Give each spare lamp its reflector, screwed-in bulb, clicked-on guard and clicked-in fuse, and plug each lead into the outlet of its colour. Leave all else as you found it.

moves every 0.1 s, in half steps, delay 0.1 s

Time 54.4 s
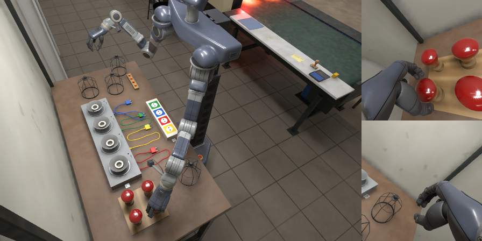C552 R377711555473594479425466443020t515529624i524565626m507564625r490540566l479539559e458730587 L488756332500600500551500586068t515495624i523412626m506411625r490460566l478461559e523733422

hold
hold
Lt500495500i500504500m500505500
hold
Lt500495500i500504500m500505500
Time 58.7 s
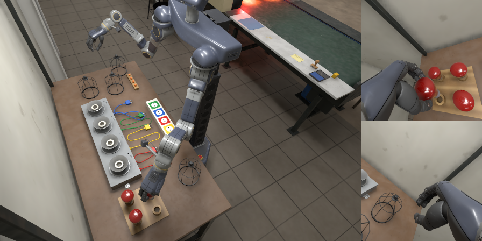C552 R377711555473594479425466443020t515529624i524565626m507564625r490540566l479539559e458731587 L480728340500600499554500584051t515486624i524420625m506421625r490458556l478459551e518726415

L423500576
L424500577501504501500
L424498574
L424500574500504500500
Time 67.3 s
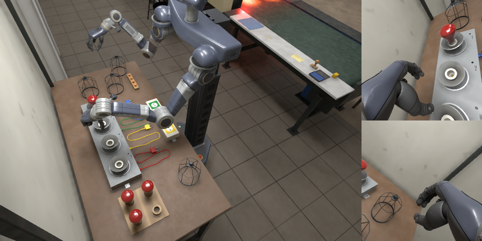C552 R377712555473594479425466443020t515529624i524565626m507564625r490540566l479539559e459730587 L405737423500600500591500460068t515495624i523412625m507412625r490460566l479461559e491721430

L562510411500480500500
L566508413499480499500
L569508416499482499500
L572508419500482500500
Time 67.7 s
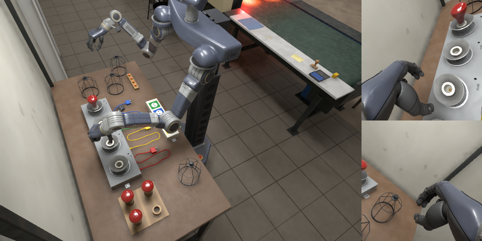C552 R377712555473594479425466443020t515529624i524565626m507564625r490540566l479539559e459730587 L419739403500600500596500474068t515495624i523412625m507412625r490460566l479461559e500725426

L576508420500480500500
L579510423500480500500
L580508427500482500500
L584508432500482500500
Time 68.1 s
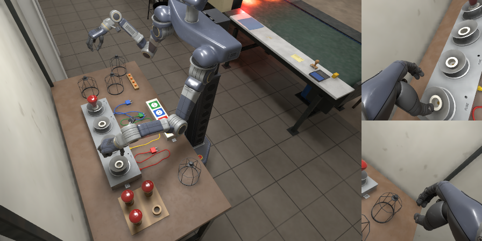C552 R377711555473594479425466443020t515529624i524565626m507564625r490540566l479539559e459730587 L435741386499600500599501488068t515495624i523412625m507412625r490460566l479461559e508729424

L585508433499482499500
L587508435500482497500
L587508435500482500500
L590508435500480500500
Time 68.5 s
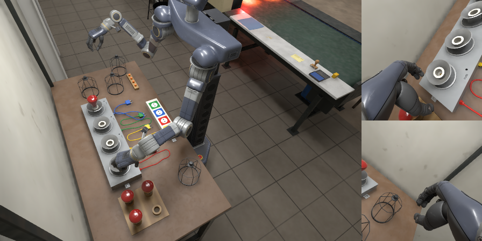C552 R377711555473594479425466443020t515529624i524565626m507564625r490540566l479539559e459730587 L454743371500600500600500502068t515495624i523412625m507412625r490460566l479461559e515731422

L588508436500480500500
L582516439499482499500
L575526446499484499500
L546546467500490500500
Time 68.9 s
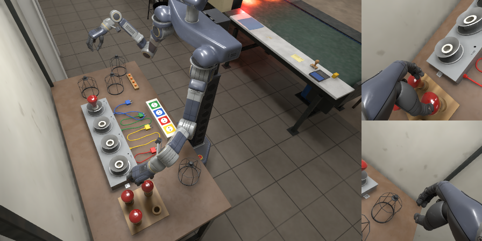C552 R377711555473594479425466443020t515529624i524565626m507564625r490540566l479539559e459730587 L472746357500600500599500517068t515495624i523412625m507412625r490460566l479461559e521731420

L519562488
L504548499
L501522501
L500506503
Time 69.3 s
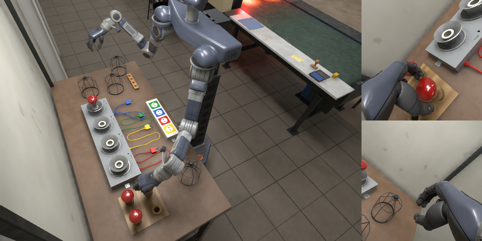C552 R377711555473594479425466443020t515529624i524565626m507564625r490540566l479539559e459730587 L476757354500600500598500519068t515495624i523412625m507412625r490460566l479461559e524733422

hold
hold
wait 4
L500498503
hold
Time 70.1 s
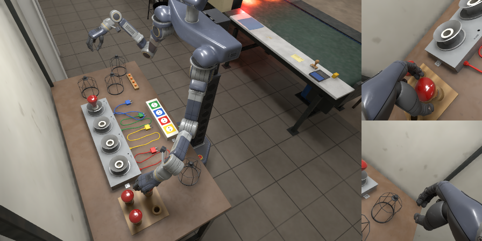C552 R377711555473594479425466443020t515529624i524565626m507564625r490540566l479539559e459730587 L476757354500600500598500519068t515495624i523412625m507412625r490460566l479461559e524733423

L501500501
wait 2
Lt500494500i501506500m500505500
L503500500
Lt500494500i500506500m500505500
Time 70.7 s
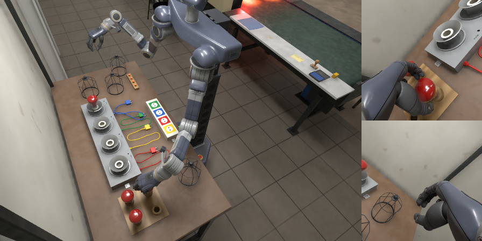C552 R377711555473594479425466443020t515529624i524565626m507564625r490540566l479539559e459730587 L476757354500600500598500519062t515492624i524415625m506414625r490460566l479461559e524733423

Lt500495500i500505500m500505500
Lt500496500i500505500m500505500
Lt500501500i500500501m500505500
Lt500497500i500501500m500501500
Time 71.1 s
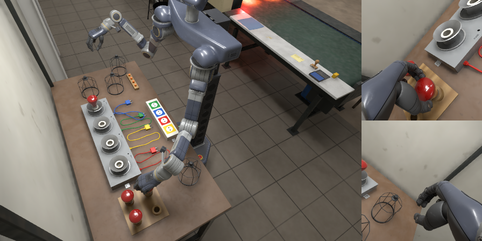C552 R377711555473594479425466443020t515529624i524565626m507564625r490540566l479539559e459730587 L476757354500600500598500519054t515489624i524420625m506420625r490460566l479461559e524733423

Lt501489499i499504499m500503499r500500498l500500499
Lt501482498i499508499m500506499r500500497l500500497
Lt501482498i499508499m500508498
Lt501482498i499510499m500509498r500500497l501500498
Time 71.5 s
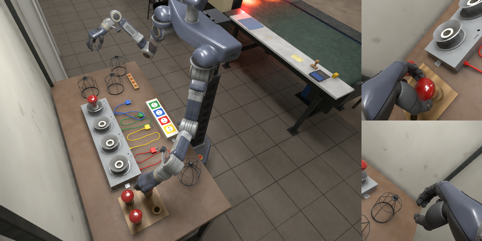C552 R377711555473594479425466443020t515529624i524565626m507564625r490540566l479539559e459730587 L476757354500600500598500519052t515487624i524420625m506420625r490460564l479460558e524733423

Lr500500497l501499498
Ll501499498
Lr500500497l500500498
Ll500500498
L501494501r500499497l500500498
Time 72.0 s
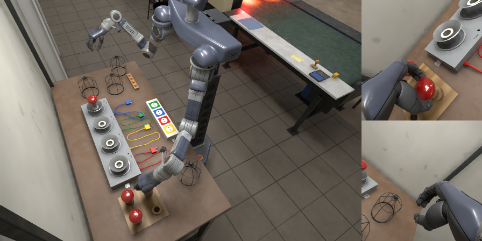C552 R377711555473594479425466443020t515529624i524565626m507564625r490540566l479539559e459730587 L476757354500600500598500519051t515487624i524421625m507420625r491460560l479460554e524733423

L501484501
L498450504l500499498
L491418514r499499499e496486476
L472420537500498500500
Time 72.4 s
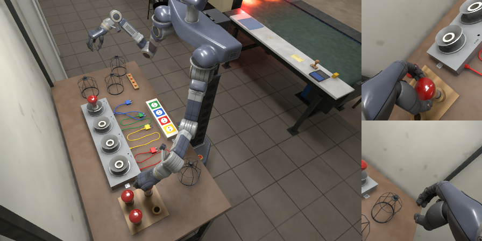C552 R377711555473594479425466443020t515529624i524565626m507564625r490540566l479539559e459730587 L476750354500600500598500519051t515487624i524421625m507420625r491459557l479459552e524732422

L454436560500494500500
L443448573500494500500r500499499l500499500
L440452576500496500500
L441458578501496499500
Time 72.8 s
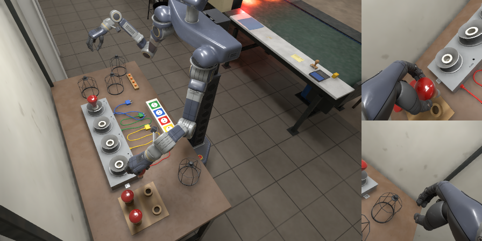C552 R377711555473594479425466443020t515529624i524565626m507564625r490540566l479539559e458730587 L467737365500600499597500523051t515487624i524421625m507420625r490458557l478458551e521732422

L441464578501494499500
L440470579501494501500
L437478582501496501500
L435486583500496500500
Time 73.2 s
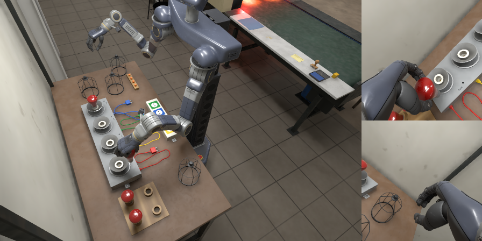C552 R377711555473594479425466443020t515529624i524565626m507564625r490540566l479539559e458730587 L451729385500600500596500527051t515487624i524421625m507420625r490457556l478458551e515733426

L436490580500494500500
L436494580501494501500
L435498583501496501500
L437500582500496500500
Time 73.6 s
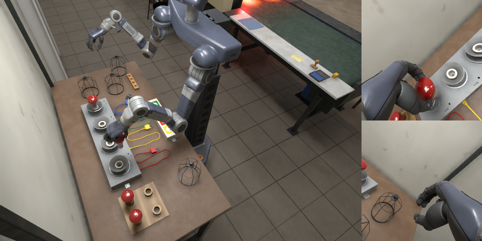C552 R377712555473594479425466443020t515529624i524565626m507564625r490540566l479539559e458730587 L436727403500600500595500531051t515487624i524421625m507420625r490457556l478458551e509733430

L437498582500494500500
L437498582
L437498582500496503500
L437500582500494503500
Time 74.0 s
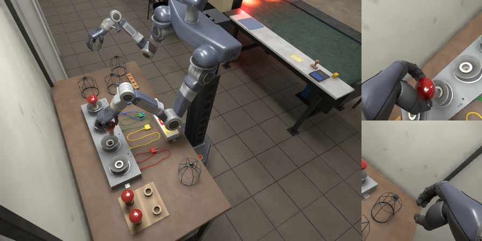C552 R377712555473594479425466443020t515529624i524565626m507564625r490540566l479539559e458730587 L423727419501600500594499533051t515487624i524421625m507420625r490457556l478458551e501731435

L437498582500494500500
L437498582500496500500
L440504576501496501500
L457532557501496501500
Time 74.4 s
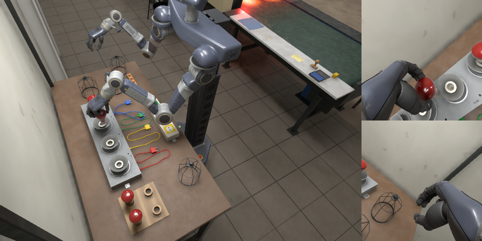C552 R377712555473594479425466443020t515529624i524565626m507564625r490540566l479539559e458730587 L407727440500600500593500538051t515487624i524421625m507420625r490457556l478458551e492727440

L476556533
L493550513
L501526501499500501500
L503510497
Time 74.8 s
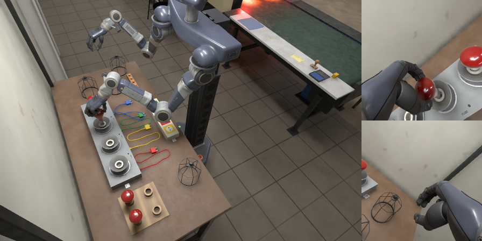C552 R377712555473594479425466443020t515529624i524565626m507564625r490540566l479539559e458731587 L402737446500600500592500539051t515487624i524421625m507420625r490457556l478458551e491727444

hold
hold
hold
hold
hold
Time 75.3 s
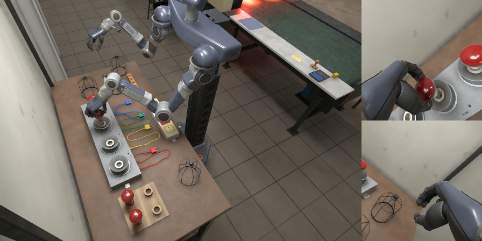C552 R377712555473594479425466443020t515529624i524565626m507564625r490540566l479539559e458731587 L401738446500600500592500539051t515487624i524421625m507420625r490457556l478458551e492728444

L504498499t500482497i500509499m499509498
L506498497
hold
hold
hold
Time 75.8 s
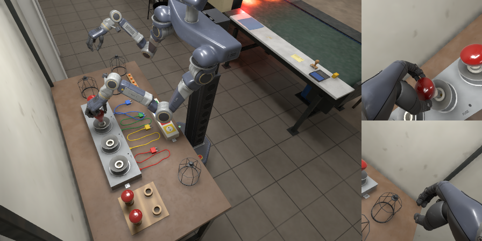C552 R377712555473594479425466443020t515529624i524565626m507564625r490540566l479539559e458731587 L402738446500600500592500539051t514487624i524421625m506420625r490457556l478458551e492728444

L503502500
L503504500501500499500
L503506500
L501508499
L503514500
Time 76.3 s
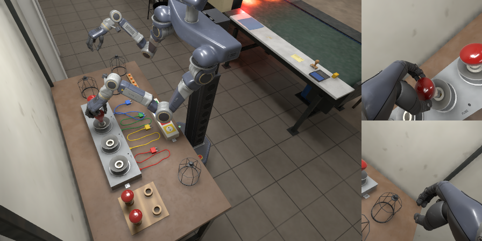C552 R377712555473594479425466443020t515529624i524565626m507564625r490540566l479539559e458730587 L402739446501600500592499539051t514487624i524421625m506420625r490457556l478458551e492728444

L503516500
L501514499
L501510499499508501500
L504506499499544501500
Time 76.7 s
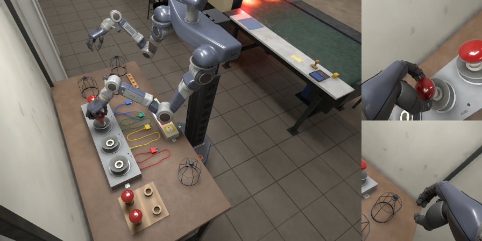C552 R377712555473594479425466443020t515529624i524565626m507564625r490540566l479539559e458731587 L402742446501600500592499539051t514487624i524421625m506420625r490457556l478458551e493729445

L504500499501584501500
L503500497501602501500
L503500497500604500500
L503500497500606500500
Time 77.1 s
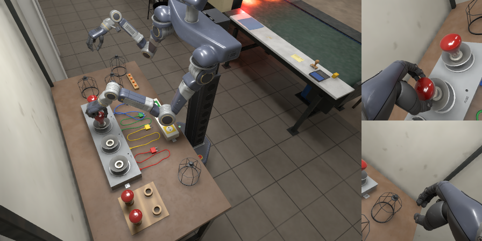C552 R377712555473594479425466443020t515529624i524565626m507564625r490540566l479539559e458730587 L402743446500600500599500487051t515487624i525421625m506420625r490457556l478458551e495729439

L501500499500606500500
L501500499503606500500
L503498497503598500500
L503498497501562501500
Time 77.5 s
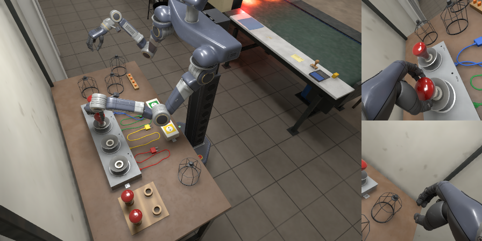C552 R377712555473594479425466443020t515529624i524565626m507564625r490540566l479539559e458731587 L402743446500600499568499427051t515487624i525421625m506421625r490457556l478458551e486718432

hold
L503498500500504500500
hold
hold
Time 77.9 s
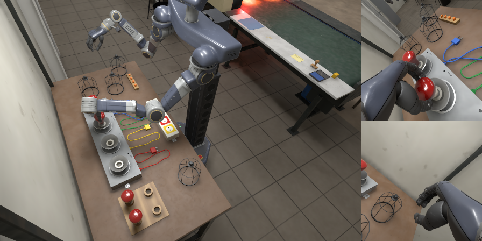C552 R377712555473594479425466443020t515529624i524565626m507564625r490540566l479539559e458731587 L402743446500600500536500407051t516487624i525421625m506420625r490457556l478458551e481711431

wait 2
Lt500491499i499505499m500504499
Lt500499500i500500501m500501500
Lt500501500i500498500m500499500
Lt500502500i500497500m500497500
Lt500503500i500496500m500496500
Lt499507500i500493500m500493500r500501502l500501501
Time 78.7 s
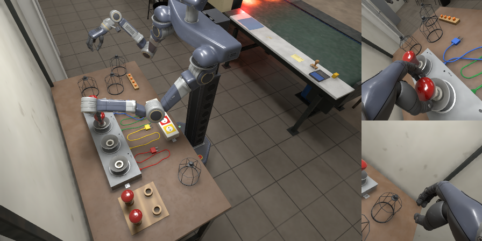C552 R377712555473594479425466443020t515529624i524565626m507564625r490540566l479539559e458731587 L402743446500600500536500407056t516489624i525418625m506418625r490457556l478458551e481711431

Lt499506500r500503503l501502505
Lt499503500i499496500r500502506l500501503
Li499499500r500501504l500502505
Ll500501504
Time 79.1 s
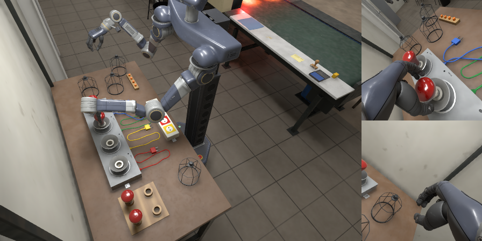C552 R377712555473594479425466443020t515529624i524565626m507564625r490540566l479539559e458731587 L402743446500600500536500407068t515495624i524412626m506412625r490460561l478459555e481711431

L504496499r500500502
L504492499r500500502
L506470495500498500500r500500502l501500501
L509436486500496500500r500500502l501500501
